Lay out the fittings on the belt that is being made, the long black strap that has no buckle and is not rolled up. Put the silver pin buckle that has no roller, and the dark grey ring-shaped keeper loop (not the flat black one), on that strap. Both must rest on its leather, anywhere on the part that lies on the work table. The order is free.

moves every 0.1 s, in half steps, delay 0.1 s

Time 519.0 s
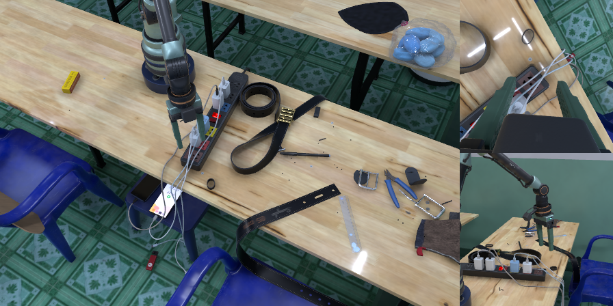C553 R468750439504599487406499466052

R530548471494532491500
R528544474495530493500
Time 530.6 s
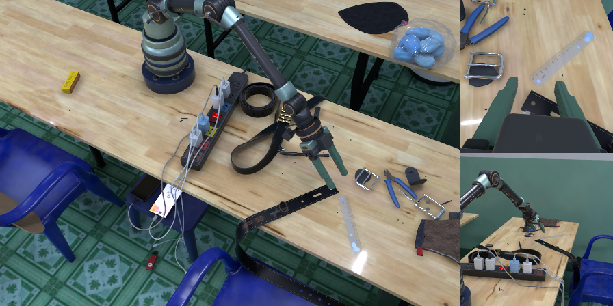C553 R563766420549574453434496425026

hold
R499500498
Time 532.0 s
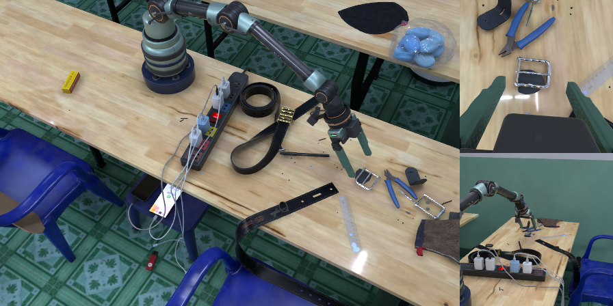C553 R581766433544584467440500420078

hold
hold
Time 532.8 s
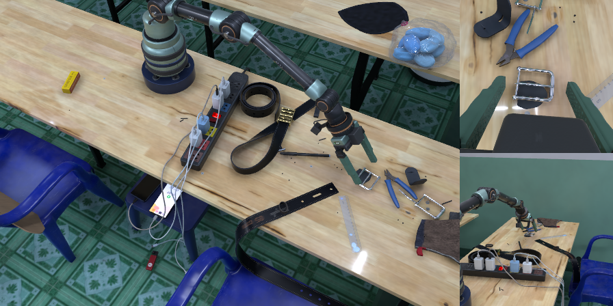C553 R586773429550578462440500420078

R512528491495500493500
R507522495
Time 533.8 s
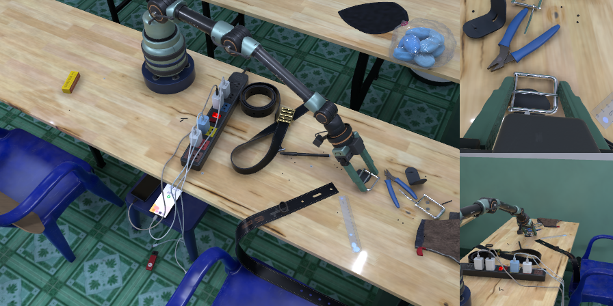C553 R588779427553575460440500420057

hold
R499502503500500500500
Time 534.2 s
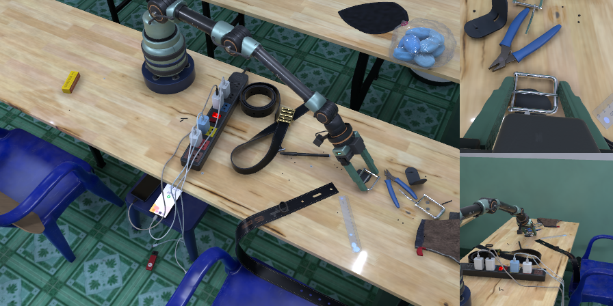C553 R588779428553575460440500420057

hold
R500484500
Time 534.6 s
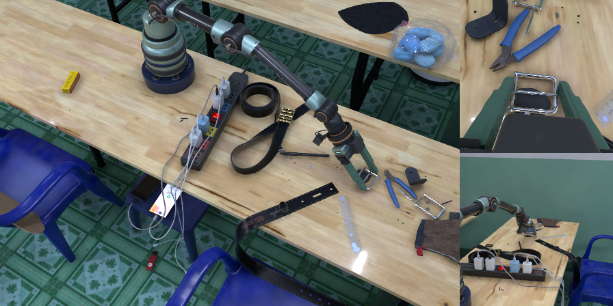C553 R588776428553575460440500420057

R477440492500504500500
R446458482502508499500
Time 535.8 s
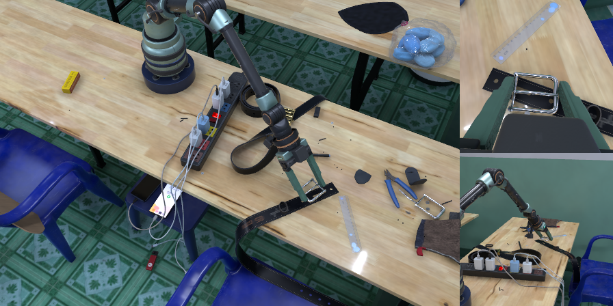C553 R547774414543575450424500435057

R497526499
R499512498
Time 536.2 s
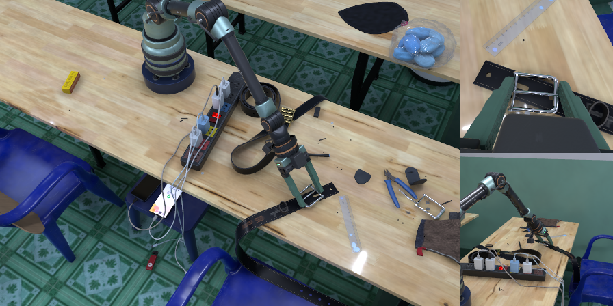C553 R547778414543575450424500435057

hold
R500500500500500500515
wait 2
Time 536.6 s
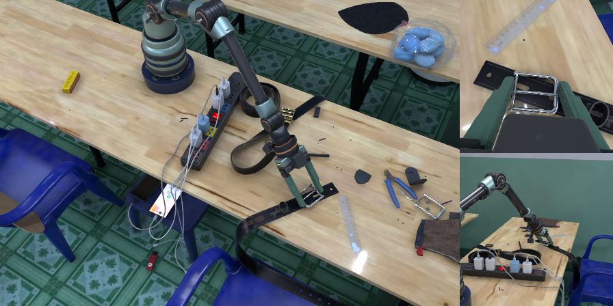C553 R547778414543575450424500435065

hold
R499492503
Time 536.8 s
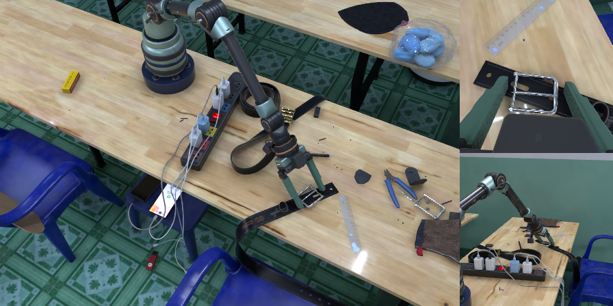C553 R547778414543575450424500435072

R494478507
R490464513501500502500
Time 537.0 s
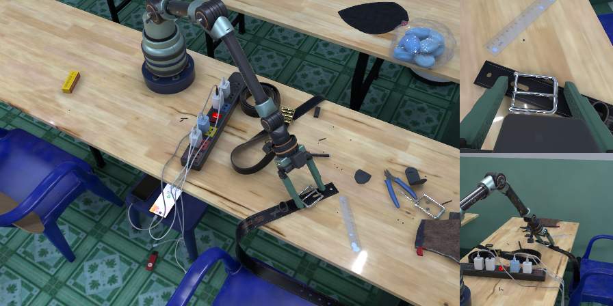C553 R546776415543575450424500435072

R486452518503500503500
R482446524507500506504
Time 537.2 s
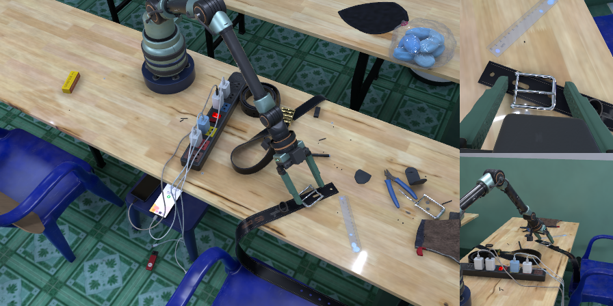C553 R545772416543576450424500435072

R475446529513500510500
R472450532513500512506
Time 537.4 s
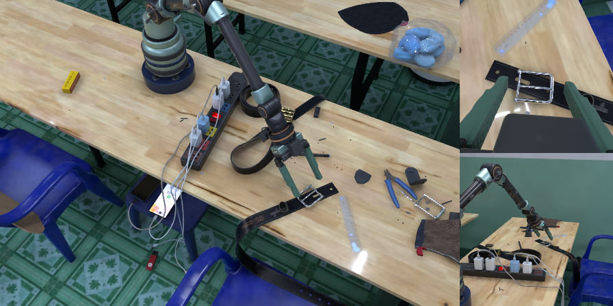C553 R543766419541578453424500435073

R473454530513500512500
R476460527513500510500
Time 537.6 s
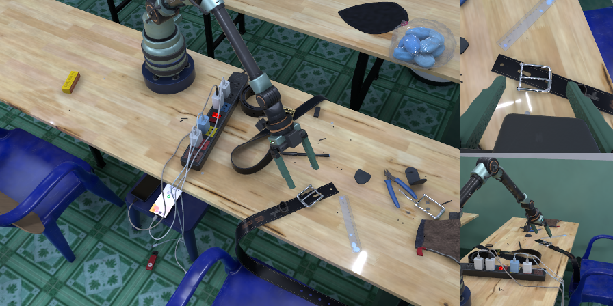C553 R539759423536583458424500435078

R481466522512500508500
R487478516509500507500
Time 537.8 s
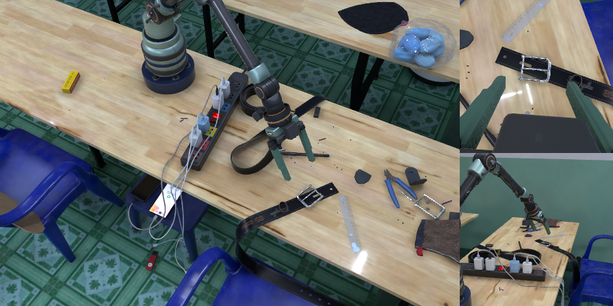C553 R537755426533586461424500435078

R494490507
hold
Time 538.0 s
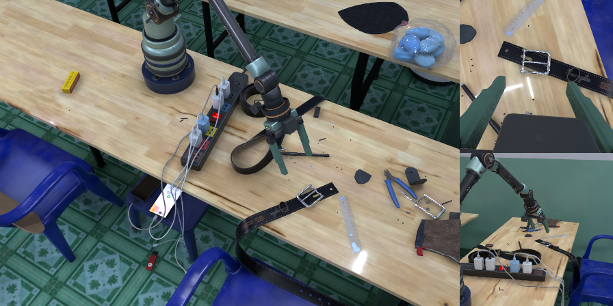C553 R536754427532587463424500435078

hold
hold
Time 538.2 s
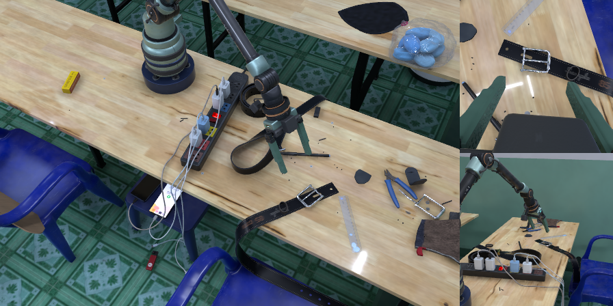C553 R536754427532587463424500435078

hold
hold
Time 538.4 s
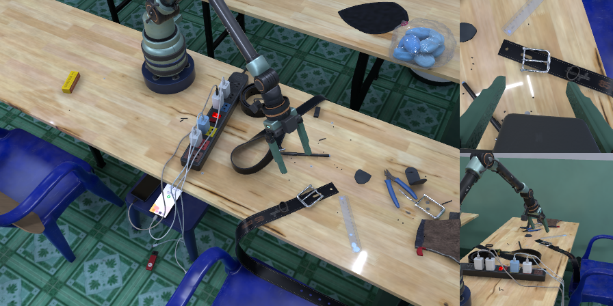C553 R536754427532587463424500435078

hold
hold
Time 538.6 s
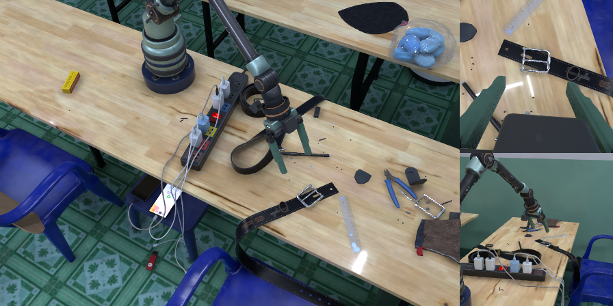C553 R536754427532587463424500435078

hold
hold
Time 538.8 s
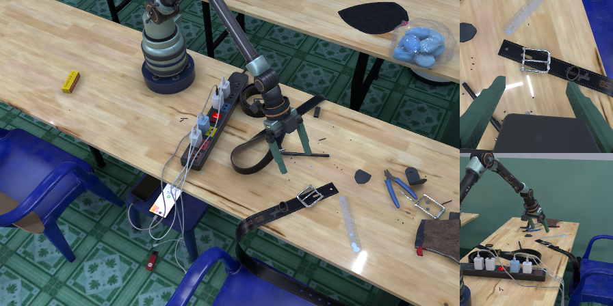C553 R536754427532587463424500435078

done
